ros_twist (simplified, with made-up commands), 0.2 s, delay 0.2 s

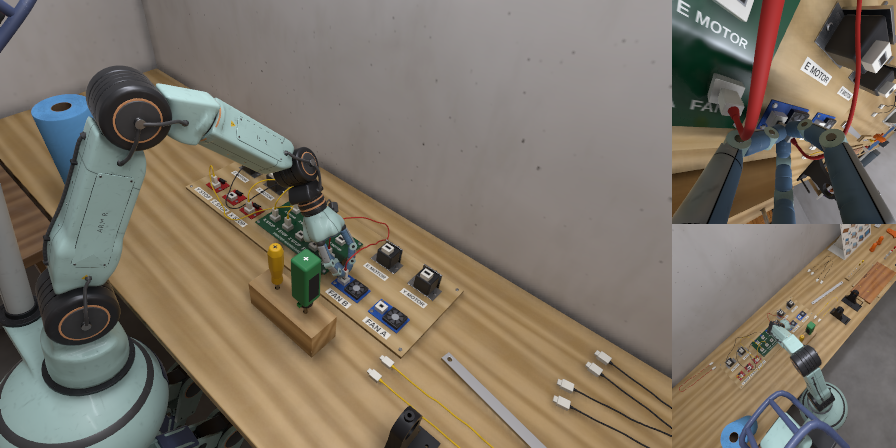R 419 -234 910, 3 -56 -83, -1 -83 56, 2, tips 0 -5 145, 10 5 146, -10 5 146. Base. Camera -97 -662 1679, 55 48 -69, 69 -73 4

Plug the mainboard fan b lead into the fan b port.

twist: {linear: {x: 0.000, y: 0.000, z: -0.011}, angular: {x: 0.00, y: 0.00, z: 0.00}}
gripper: {position: 0.008}
thumb: {thumb_x: 0.000, thumb_y: 0.000, thumb_z: 0.000}
index: {index_x: 0.000, index_y: 0.000, index_z: 0.000}
middle: {middle_x: 0.000, middle_y: 0.000, middle_z: 0.000}
cmd_vel: {linear: {x: 0.000, y: 0.000}, angular: {z: 0.00}}
